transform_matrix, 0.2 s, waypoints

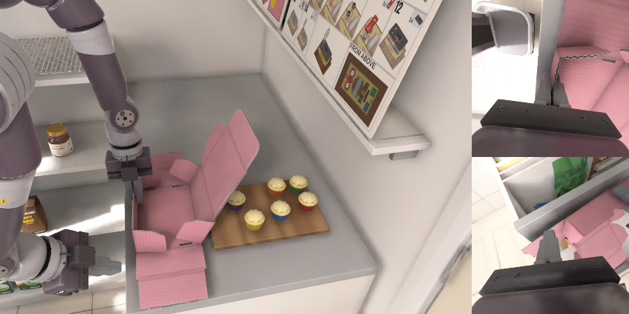R 350 -151 69, 61 28 -74, 3 93 38, 0. L 397 66 33, 1 -11 -99, 100 -2 1, 7. Base. Camera 453 -611 683, 20 75 -63, 97 -23 4
right matrix: -0.794 0.027 0.607 0.350 0.248 0.926 0.283 -0.151 -0.554 0.376 -0.743 0.069; gripper: 0.000
left matrix: 0.026 1.000 0.008 0.397 0.994 -0.025 -0.107 0.066 -0.107 0.010 -0.994 0.033; gripper: 0.007
base: 0.000 0.000 0.000

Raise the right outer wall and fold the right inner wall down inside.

right matrix: -0.762 0.032 0.647 0.351 0.337 0.872 0.354 -0.153 -0.553 0.488 -0.675 0.055
left matrix: 0.025 1.000 0.001 0.398 0.983 -0.024 -0.180 0.069 -0.180 0.006 -0.984 0.037; gripper: 0.000
